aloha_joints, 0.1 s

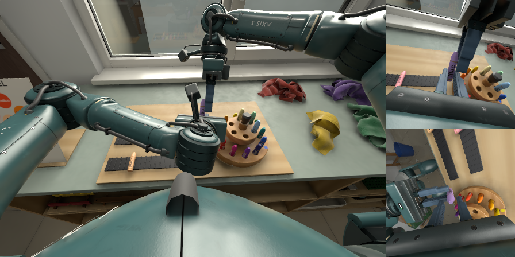R joints 103 20 -100 75 -49 101 -25, 431 -65 192, -50 9 -86, 85 -13 -51, 29. L joints 82 9 -93 127 22 -107 99, 409 -45 170, 86 -14 -50, -16 -99 0, 14. Torso joints 281. Base. Head -3 49. Camera 107 -4 466, 66 -3 -75, -5 -100 0
[1.425, 0.154, -1.627, 2.218, 0.376, -1.872, 1.720, 0.13, 1.790, 0.342, -1.742, 1.304, -0.859, 1.761, -0.436, 0.27, 0.281, 0.000, 0.000, 0.000, -0.051, 0.850]

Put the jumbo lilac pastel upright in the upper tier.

[1.422, 0.135, -1.623, 2.200, 0.378, -1.874, 1.718, 0.08, 1.788, 0.324, -1.739, 1.289, -0.860, 1.756, -0.428, 0.27, 0.281, 0.000, 0.000, 0.000, -0.051, 0.850]
